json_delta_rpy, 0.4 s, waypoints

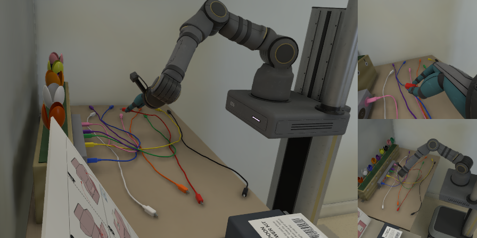R 546 -36 100, 61 -46 -65, -60 -80 1, 2, tips 13 28 105, 13 47 106, 6 38 53. Base. Camera 740 908 413, -34 -88 -33, -94 33 10

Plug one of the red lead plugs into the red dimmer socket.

{"arm": {"position": {"x": 70.9, "y": 115.8, "z": -34.7}, "rotation": {"roll": 0.5, "pitch": -0.1, "yaw": 26.7}, "grip": 0.00, "thumb": {"thumb_x": 3.0, "thumb_y": 19.1, "thumb_z": -7.6}, "index": {"index_x": 4.0, "index_y": -19.3, "index_z": -8.6}, "middle": {"middle_x": 0.0, "middle_y": 0.1, "middle_z": 0.0}}}
